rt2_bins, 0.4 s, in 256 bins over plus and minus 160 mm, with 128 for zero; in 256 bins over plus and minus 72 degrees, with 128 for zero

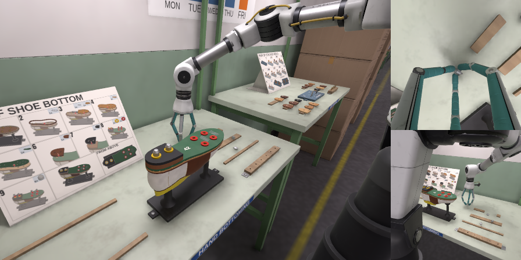R 628 -169 32, 1 0 -100, -99 12 -1, 11, tips 0 -9 198, 12 5 199, -13 5 199. Base. Camera 242 495 482, 39 -80 -45, -89 -46 5

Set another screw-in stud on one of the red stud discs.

0 128 129 144 130 130 133 255 128 128 128 128 128 128 128 128 128 128 128 128
